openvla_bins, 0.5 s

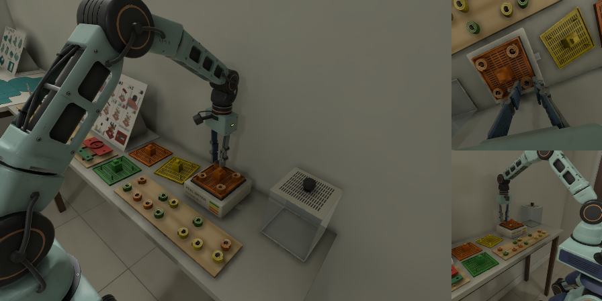R -26 29 854, -8 84 54, -69 -44 58, 30. Base. Camera 1401, 8 -84 -54

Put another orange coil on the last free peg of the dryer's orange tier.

127 135 132 129 129 128 50 128 128 128
